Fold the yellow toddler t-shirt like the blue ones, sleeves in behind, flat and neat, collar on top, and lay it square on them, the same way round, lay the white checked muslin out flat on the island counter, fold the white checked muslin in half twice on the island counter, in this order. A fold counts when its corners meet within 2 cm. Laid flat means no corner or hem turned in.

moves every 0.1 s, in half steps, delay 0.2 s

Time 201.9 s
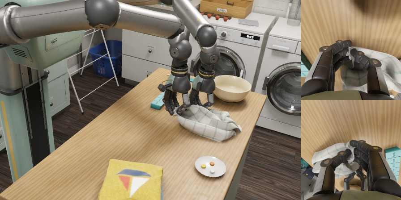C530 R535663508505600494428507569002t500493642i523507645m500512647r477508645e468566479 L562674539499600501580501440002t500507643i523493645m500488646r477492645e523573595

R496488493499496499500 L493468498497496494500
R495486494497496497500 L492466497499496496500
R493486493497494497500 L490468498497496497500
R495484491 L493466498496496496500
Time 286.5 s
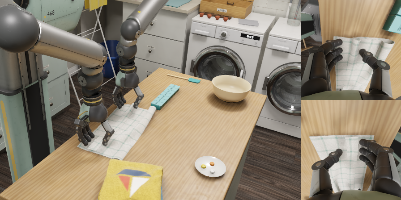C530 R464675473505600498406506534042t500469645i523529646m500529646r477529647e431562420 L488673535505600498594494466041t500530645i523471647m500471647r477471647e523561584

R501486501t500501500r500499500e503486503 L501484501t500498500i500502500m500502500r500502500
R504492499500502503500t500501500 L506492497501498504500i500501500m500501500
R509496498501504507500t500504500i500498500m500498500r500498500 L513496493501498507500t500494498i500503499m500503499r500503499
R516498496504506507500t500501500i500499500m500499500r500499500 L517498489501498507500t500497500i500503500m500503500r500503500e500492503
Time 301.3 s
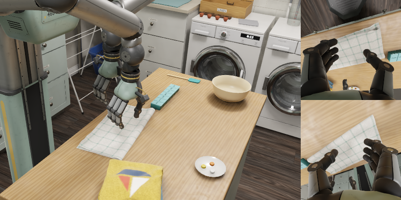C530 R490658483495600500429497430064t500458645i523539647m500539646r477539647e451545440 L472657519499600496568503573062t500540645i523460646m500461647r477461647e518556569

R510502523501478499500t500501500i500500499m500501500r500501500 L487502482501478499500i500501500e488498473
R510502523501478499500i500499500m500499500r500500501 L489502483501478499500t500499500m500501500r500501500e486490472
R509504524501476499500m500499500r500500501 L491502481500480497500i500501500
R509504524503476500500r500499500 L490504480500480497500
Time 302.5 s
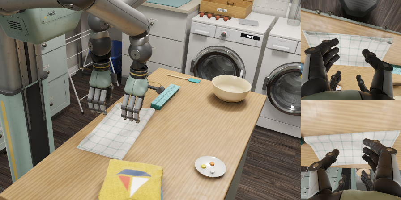C530 R496661497497600502467500406059t500461645i523537647m500537647r477537647e459546450 L467659507504600500532499595058t500538645i523463647m500463647r477463647e510554553

R500506503 L500506503
R500520503 L501520504
R500528503 L504530504499500501500
R501528501499502501500 L504530504
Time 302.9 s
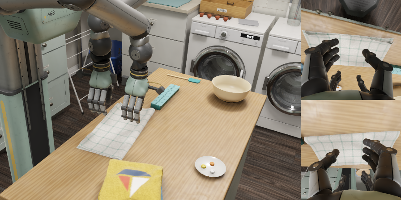C530 R497662497497600502467500405059t500461645i523537647m500537647r477537647e459547450 L467661507504600499532499595058t500538645i523463647m500463647r477463647e510555553

R503526503 L504528504497502500500
R500524506 L503526506
R500522503500502500500 L501524504
R499520501499502501500 L500520503499502499500
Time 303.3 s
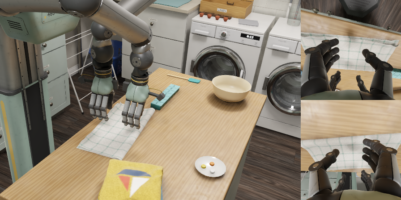C530 R497669497496600501467500406059t500461645i523537647m500537647r477537647e461552452 L468668507503600498533501594058t500538645i523463647m500463647r477463647e511560554

R499518501 L500520503
R500516503499502499500 L499516501497502500500
R500514503499502499500 L499514501
R499512501 L500512503
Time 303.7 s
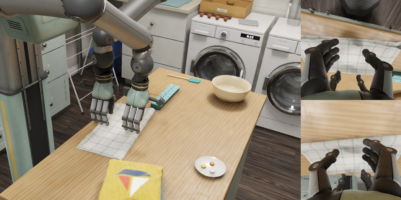C530 R497673497495600500465499406059t500461645i523537647m500537647r477537647e462555453 L469673508504600497534501594058t500538645i523463647m500463647r477463647e511564554

R499512501 L499510501e500502497
R499510501 L499510501
R499508501 L499508501
R497506500 L499506501
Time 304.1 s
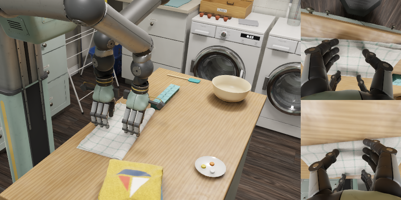C530 R497676497495600500465498406059t500461645i523537647m500537647r477537647e463557454 L469675508504600497535502594058t500538645i523463647m500463647r477463647e511565553

hold
R499500501 L497502503
R499500501
hold
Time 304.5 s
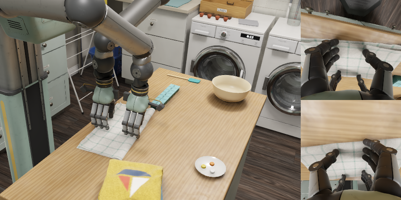C530 R497678497495600500465498406059t500461645i523537647m500537647r477537647e463558454 L469676508504600497535502594058t500539645i523463647m500463647r477463647e511565553

Rt500502500i500498500m500498500r500498500 L499504501t500498500i500502500m500502500r500502500
Rt500503500m500499500 Lt500497500
Rt500506499i500497499m500497499r500497499 Lt500494500i500503500m500503500r500503500
Rt500510498i500495499m500495499r500495499 Lt500490498i500505499m500505499r500504499
Ri500495500m500495500r500495500 Lm500505499r500504499
R499500501t500508499i500495500m500495500r500495500 Lt500491499i500505500m500506500r500505500
Rt500504500m500496500r500496500 Li500504500r500504500
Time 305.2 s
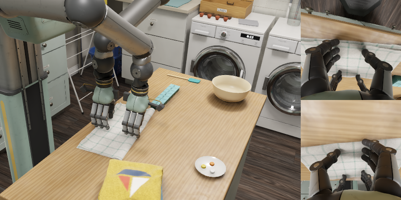C530 R497678497495600500465498406048t500468644i523533646m500533646r477533646e463558454 L469676508504600497535502594050t500534644i523466646m500466646r477466646e511565553

Rt500501500r500498500 Lt500494500i500505500m500505500r500504500
Rt500497501i500500501m500500501r500501500 Lt500497500
Rt500495501i500502500m500502500r500502500 Lr500502500
Rt500494501i500502500m500502500r500503500 Lt500500501
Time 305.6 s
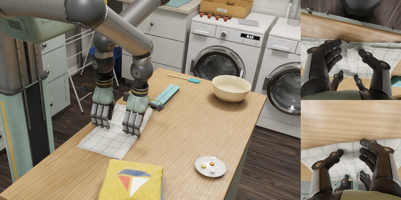C530 R497678497495600500465498406039t500473643i523530646m500529646r477529646e463558454 L469676507503600496535502594039t500527643i523470646m500470646r477471646e511565553

Ri500502500m500502500 Lt500501501
hold
Rt500501500i500499500m500500501r500499500 Lt500502501i500501501
Rt500505500i500498500m500498500r500498500 Lt500503501i500499501m500500501r500499501
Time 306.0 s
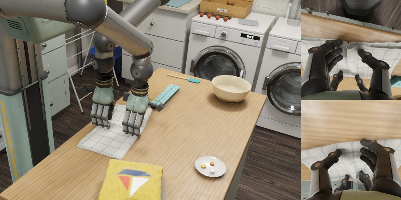C530 R497678497496600500465498406046t500468644i523531646m500531646r477532646e463558454 L469676508503600496535502594037t500526644i523472646m500471646r477472646e511565553

Rt500508499i500496500m500496500r500496500 Lt500505501i500498501m500499501r500498501
Rt500509498i500496499m500495499r500495499 Lt500505501m500498500r500498500
Rt500506499i500496500r500496500 Lt500506501m500498500
Rt500502500 Li500497500
Rm500499500 Lt500504501i500499500m500500501r500501500
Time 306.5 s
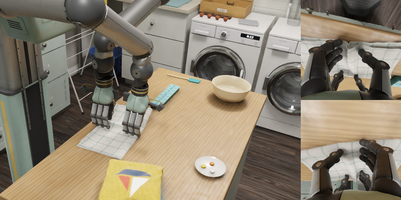C530 R497678497495600500465498406035t500475643i523528646m500528646r477528646e463558454 L469676508503600496535502594040t500528644i523472646m500471646r477471647e511565553

Rt500497501i500501500m500500501r500501500
R499500501499500501500t500496501i500501500r500501500 Lt500500501i500502500m500502500r500503500
Rt500496501 Lt500498500i500501500r500501500
Lt500494499i500503500m500503499r500503499
